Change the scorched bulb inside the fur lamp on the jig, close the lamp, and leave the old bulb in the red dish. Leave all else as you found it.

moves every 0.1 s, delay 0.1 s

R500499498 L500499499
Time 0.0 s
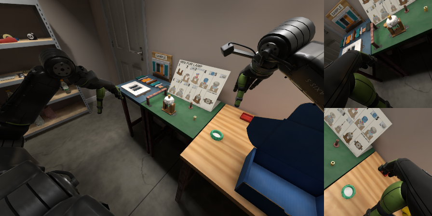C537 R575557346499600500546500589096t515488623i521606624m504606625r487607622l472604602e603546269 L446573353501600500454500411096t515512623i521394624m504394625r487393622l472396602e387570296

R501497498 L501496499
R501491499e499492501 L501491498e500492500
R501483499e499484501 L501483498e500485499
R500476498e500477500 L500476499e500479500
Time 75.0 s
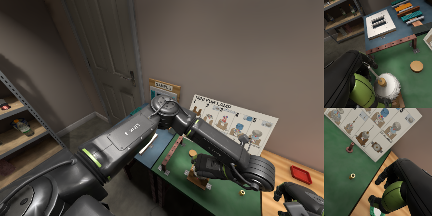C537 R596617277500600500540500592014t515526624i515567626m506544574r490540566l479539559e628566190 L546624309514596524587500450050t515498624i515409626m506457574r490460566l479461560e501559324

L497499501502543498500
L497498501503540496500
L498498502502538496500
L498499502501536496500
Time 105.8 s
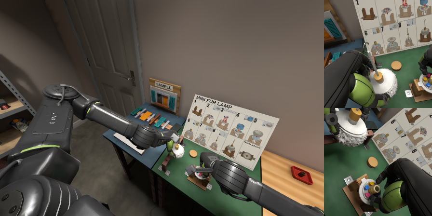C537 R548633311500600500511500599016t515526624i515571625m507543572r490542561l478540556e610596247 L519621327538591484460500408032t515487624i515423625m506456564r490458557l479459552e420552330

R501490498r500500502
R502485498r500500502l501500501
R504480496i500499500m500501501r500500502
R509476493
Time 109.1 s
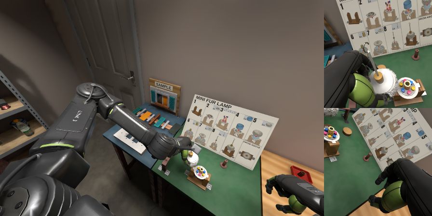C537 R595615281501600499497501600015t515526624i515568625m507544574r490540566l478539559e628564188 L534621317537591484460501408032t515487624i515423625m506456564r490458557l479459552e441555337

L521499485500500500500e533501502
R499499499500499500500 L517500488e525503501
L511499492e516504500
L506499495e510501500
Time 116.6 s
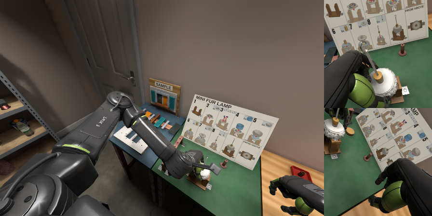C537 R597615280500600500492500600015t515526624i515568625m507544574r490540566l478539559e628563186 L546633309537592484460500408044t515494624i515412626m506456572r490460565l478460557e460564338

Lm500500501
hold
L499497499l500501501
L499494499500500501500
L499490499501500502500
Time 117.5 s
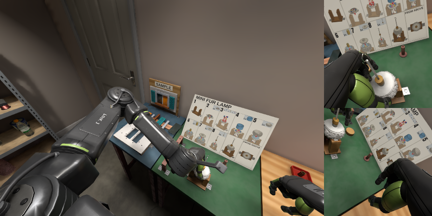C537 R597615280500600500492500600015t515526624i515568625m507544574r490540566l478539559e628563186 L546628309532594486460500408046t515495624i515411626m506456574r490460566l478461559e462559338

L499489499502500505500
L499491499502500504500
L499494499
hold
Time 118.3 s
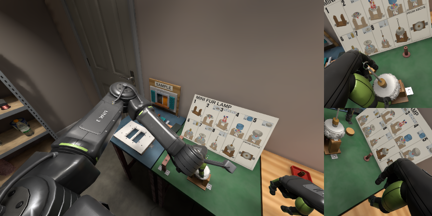C537 R597614280500600500492500600015t515526624i515568625m507544574r490540566l478539559e628563186 L546624309525596490463500407044t515493624i515413626m506456574r490460566l478461559e466554338

L499499498500476500500t500489500i500511500
L499500497500471500500t500491500i500505500
L499500497500469500500t500499500i500506500
L498500497500467501500t500498500i500505500e535504488
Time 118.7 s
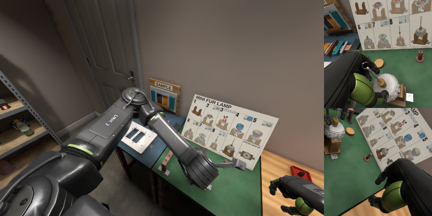C537 R597615280500600500492500600015t515526624i515568625m507544574r490540566l478539559e628563186 L546624309528596499500500400024t515479624i515425626m506456574r490460566l478461559e476558336

L499499497500465500500t500501500i500503500e540489484
Re500502499 L500498497501464500500t501494499i501506499m500500499r500499499l501500499e539481482
Re500501499 L500498498500462500500t500499500i500503500m500501500r500499500l501500500e533489482
L500498498500460500500t500495499i500506499m500500499r500499499l500500499e523513486
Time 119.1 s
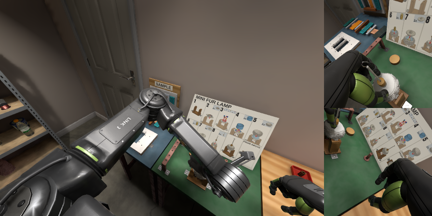C537 R597614280500600500492500600015t515526624i515568625m507544574r490540566l478539559e628564186 L546624309523596514551500414019t515478624i515430625m506456573r490460565l479461559e492556329

L499500498500459500500t499500500i499498500m500500501r500500501l500500501e518519488
L500500499500457500500e520505486
L501499499500457500500t500501501e519499486
L501499498500456500500e514500489
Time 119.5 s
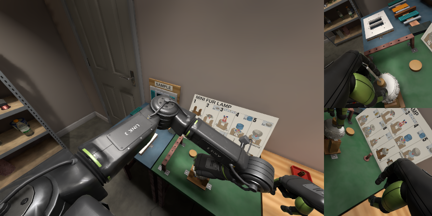C537 R597614280500600500492500600015t515526624i515568625m507544574r490540566l478539559e628564186 L546624309510596526592501462018t515476624i515430625m506456574r491460566l479461560e502559323

L501499499500455499500e510502492
L501500500500455499500
R498497500500500500500 L500499501500456500500
L500500502500456500500
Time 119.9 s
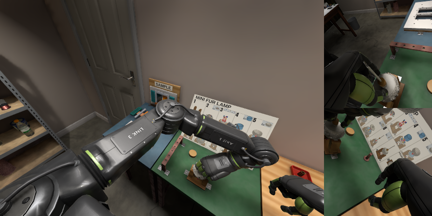C537 R597614280500600500492500600015t515526624i515568625m507544574r490540566l478539559e627564186 L546624309492596526596500528019t515477625i515430625m506456574r491460566l479461560e505561320

L500499502500455500500
L500499501500455500500
L500499501500455499500
L499499502501455499500e476501517
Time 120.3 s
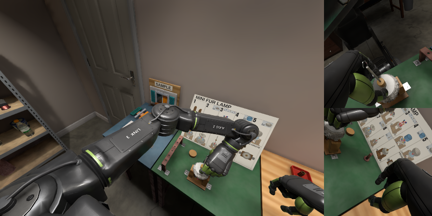C537 R596614280500600500492500600015t515526624i515568625m507544574r490540566l478539559e627564186 L546624309476596515556501583019t515477625i515429625m506456574r491460566l479461560e502566322

L499499503501455500500
L499498503500455500500
L498498502500455499500
L497499502500455500500
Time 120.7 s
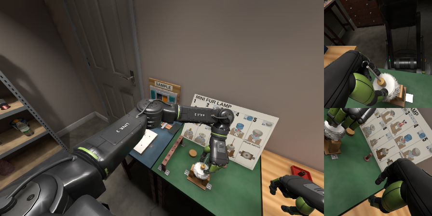C537 R596614280500600500492500600015t515526624i515568625m507544574r490540566l478539559e627563186 L547623309472596498491500600019t515477625i515429625m506456574r491460566l479461560e490566330

L497499502500456500500
L497499502500458499500
L497499502500460499500
L498499501500465500500
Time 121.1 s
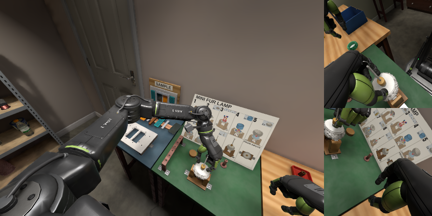C537 R597614280500600500492500600015t515526624i515568625m507544574r490540566l478539559e628563185 L546623310479596481432500573019t515477625i515429625m506456574r491460566l479461560e469566336

L498499500500471500500
L498499500500480499500
L498499500500488499500
R499499500 L499499499500494500500
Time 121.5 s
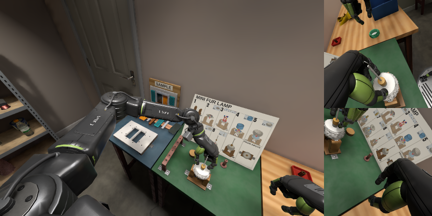C537 R597614280500600500492500600015t515526624i515568625m507544574r490540566l478539559e628563185 L546623310488596475409500542019t515477625i515429625m506456574r491460566l479461560e457563338

hold
L499499500
hold
Lt500494500i500504500
hold
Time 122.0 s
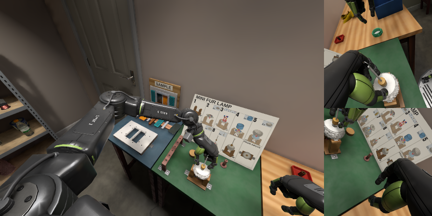C537 R597614280500600500492500600015t515526624i515568625m507544574r490540566l478539559e628563186 L546623310489596475408500539019t515477625i515430625m506456574r491460566l479461560e456563338

L498500500t500494500i500505500
Lt500495500i500505500
L499500499t500495500i500505500
Lt500495500i501505500
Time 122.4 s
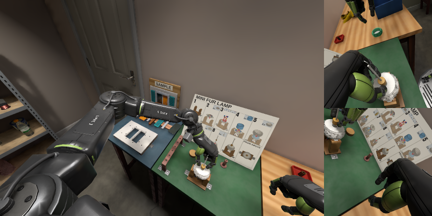C537 R597614280500600500492500600015t515526624i515568625m507544574r490540566l478539559e628563186 L546624310489596475408500539009t515470625i515435625m506456574r491460566l479461560e456563338

Lt500495500i501505500
L498500500t500499500i500501500
L498501500t500493498i500506498m500500499r499500499l500500499
L499501499500503499500t501488496i502511496m500500497r499500497l500500497
L499501499500508499500t501485495i502514495l501500497
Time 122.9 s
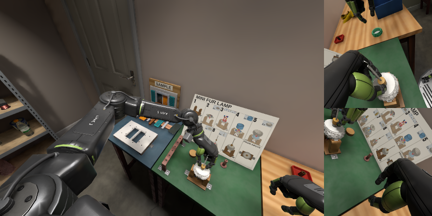C537 R597614280500600500492500600015t515526624i515568625m507544574r490540566l478539559e628563186 L546624310489596475408500539005t515467625i515437626m506456574r490460566l479461560e456563338

L499500499500515500500t501486495m500500497r500500497
L500500498500522500500t501486495i502514495m500500497r500500497l501499497
L500500498500528500500m500500497
L500500498501533500500m500500497r500500497
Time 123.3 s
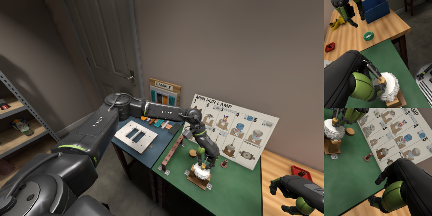C537 R597614280500600500492500600015t515526624i515568625m507544574r490540566l478539559e628563186 L547624310484596477418500558003t516465624i515439625m507456570r490460562l479461556e461566338

L500500497501537500500i502514496m500500497r500499497l500500498
L499500497500539500500
L499500497500540501500m500500497r500499497l500500498
L498500496501541501500
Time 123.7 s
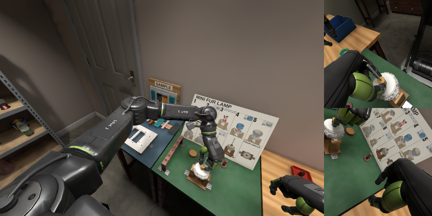C537 R597614280500600500492500600015t515526624i515568625m507544574r490540566l478539559e628563186 L547624310476596489460500592003t516465624i515438625m507456567r490459559l479460554e477567334

L498500496501542500500m500500497r500499498l500499498
L498501497501542500500
L497501498501541500500
L497500498501542500500m500499499r500499499l500499499
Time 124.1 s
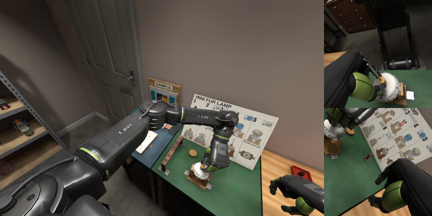C537 R597614280500600500492500600015t515526624i515568625m507544574r490540566l478539559e627563186 L547624309474596506521500598003t516465624i515439625m507456564r490458557l478459551e494566327

L496501498501542500500
L496501498501542500500
L496501499501542501500
L496501499501542501500
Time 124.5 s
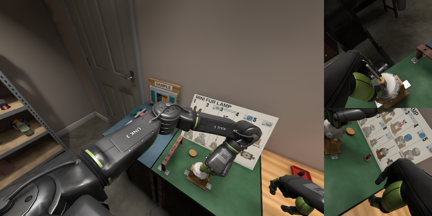C537 R596614280500600500492500600015t515526624i515568625m507544574r490540566l478539559e627564186 L546624309482596520574500567004t515466624i515439625m507455563r490457556l478458551e503563321

L496500500501541500500
L496500500501541499500e501494500
L496500501500542499500e497496503
L496500501500542500500e494499505
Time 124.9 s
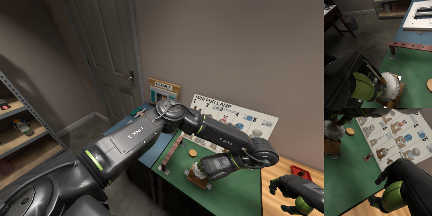C537 R596614280500600500492500600015t515526624i515568625m507544574r490540566l478539559e627564186 L546624309497596528599500510004t515466624i515439625m507455563r490457556l478458551e505560320

L496501501501541500500e491502507
L496501501501540500500e488502509
L496501502500540500500e484506511
L497500502500539500500e483495512
